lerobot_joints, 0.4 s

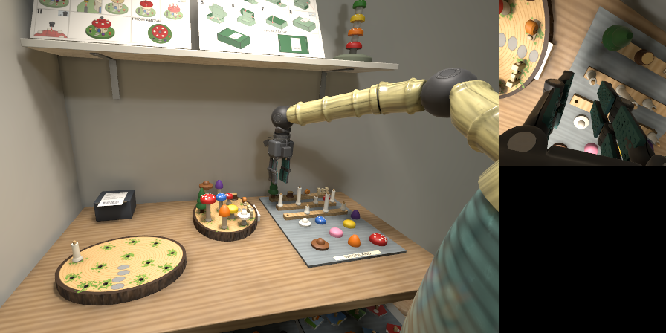R joints 116 32 51 72 -60 -75 28, 915 -281 149, 0 1 -100, 0 -100 -1, 36. Torso joints 598. Base. Camera 99 239 480, 86 -42 -29, -42 -90 4
{"j1.pos": 116.2, "j2.pos": 32.4, "j3.pos": 50.7, "j4.pos": 72.3, "j5.pos": -60.4, "j6.pos": -75.2, "j7.pos": 28.3, "grip.pos": 32, "t1.pos": 598.2, "forward.pos": 0.0, "left.pos": 0.0, "turn_left.pos": 0.0}

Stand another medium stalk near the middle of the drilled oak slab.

{"j1.pos": 114.1, "j2.pos": 33.3, "j3.pos": 49.7, "j4.pos": 71.9, "j5.pos": -61.5, "j6.pos": -72.9, "j7.pos": 27.1, "grip.pos": 32, "t1.pos": 598.2, "forward.pos": -0.1, "left.pos": 0.0, "turn_left.pos": 0.0}
